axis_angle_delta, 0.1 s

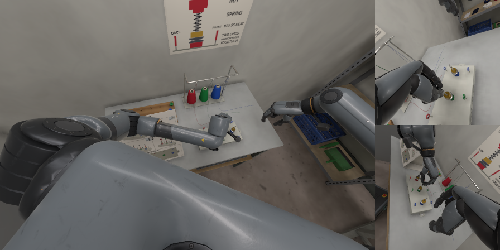R 531 -229 222, -1 0 -100, 15 99 -1, 21, tips 17 20 123, 26 72 125, 6 44 75, -13 40 67. L 467 -37 121, 1 -1 -100, -99 16 -1, 2, tips 17 -37 123, 24 -56 124, 6 -56 125, -14 -43 57. Base. Head 22 62. Camera 110 24 741, 44 17 -88, 37 -93 0

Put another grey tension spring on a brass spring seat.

right gripper: 2.1; thumb: 0.0 0.0 0.0; index: 0.0 0.0 0.0; middle: 0.0 0.0 0.0; ring: 0.0 0.0 0.0
left position: 0.0 0.0 -0.1; gripper: 0.0; thumb: 0.0 -1.1 -0.4; index: 0.0 0.5 -0.2; middle: 0.0 0.6 -0.3; ring: 0.0 0.0 0.0
base: 0.0 0.0 0.0
